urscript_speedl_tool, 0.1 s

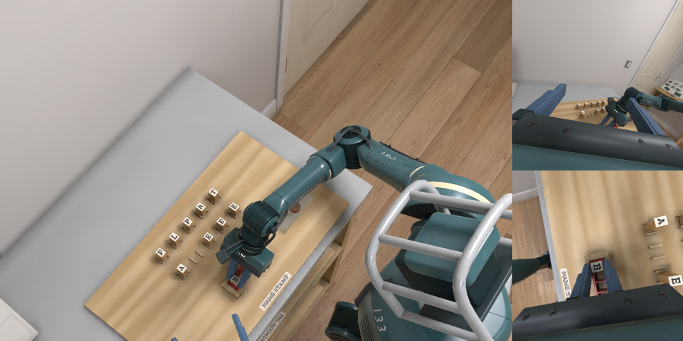R -26 1571 532, -25 91 -33, -80 0 60, 23. L -77 1313 337, -35 7 94, 93 -10 35, 110. Base. Camera 1628, 1 89 46, 100 -1 0

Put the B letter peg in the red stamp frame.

speedl(in_tool([0.000, 0.000, 0.000, 0.00, 0.00, 0.00]), a=5) # right
rq_move(179) # right
speedl(in_tool([0.000, 0.000, 0.000, 0.00, 0.00, 0.00]), a=5) # left
rq_move(0) # left
set_base([0.000, 0.000, 0.00])
